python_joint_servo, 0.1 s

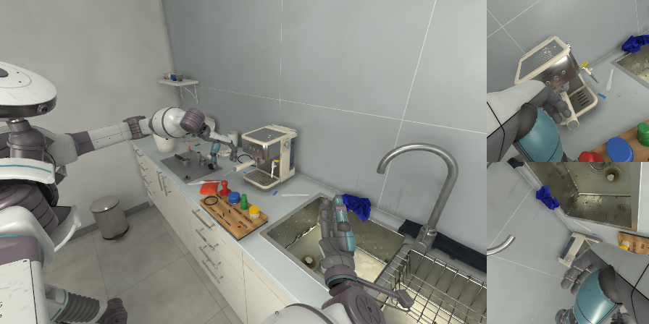R joints 115 91 -111 89 25 54 -117, 681 -590 324, 52 48 70, 47 53 -71, 36, tips 21 30 153, 34 86 155, 9 86 155. L joints 105 32 -76 110 52 -91 75, 725 -7 227, 1 -3 -100, -100 -1 -1, 81, tips 21 -7 153, 34 -109 154, 9 -109 154. Torso joints 487. Base. Camera 217 -811 696, 55 71 -45, 77 -63 -5
right.servo_j([2.005, 1.594, -1.942, 1.554, 0.438, 0.939, -2.041])
right.gripper.move(0.036)
right.move_thumb(0.021, 0.030, 0.153)
right.move_index(0.034, 0.086, 0.155)
right.move_middle(0.009, 0.086, 0.155)
left.servo_j([1.832, 0.557, -1.329, 1.926, 0.905, -1.585, 1.301])
left.gripper.move(0.081)
left.move_thumb(0.021, -0.007, 0.153)
left.move_index(0.034, -0.109, 0.154)
left.move_middle(0.009, -0.109, 0.154)
torso.move(0.487)
base.move(0.000, 0.000, 0.000)

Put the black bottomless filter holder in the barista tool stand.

right.servo_j([2.006, 1.595, -1.941, 1.555, 0.437, 0.938, -2.040])
left.servo_j([1.825, 0.613, -1.329, 1.942, 0.886, -1.722, 1.484])
left.gripper.move(0.083)
left.move_thumb(0.021, -0.006, 0.153)
